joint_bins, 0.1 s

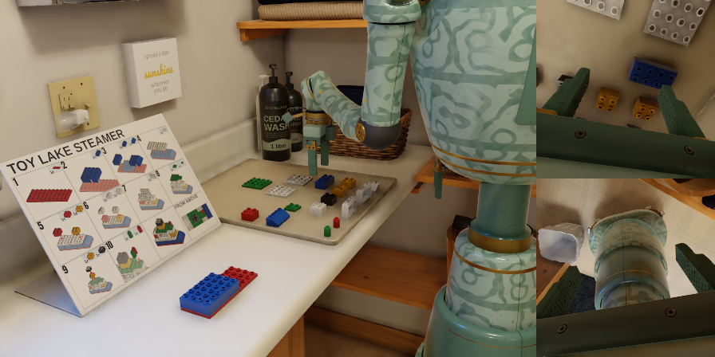R joints -1 2 -43 96 37 -114 80, 251 -35 14, 0 0 -100, 0 -100 0, 110. L joints 8 -1 14 98 45 -131 92, 370 311 76, 0 0 -100, 85 -53 0, 80. Torso joints 528. Base. Camera -943 589 522, 94 -10 -34, -12 -99 -5

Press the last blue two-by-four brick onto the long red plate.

128 128 128 128 128 128 128 255 132 129 124 120 126 134 126 186 128 128 128 128
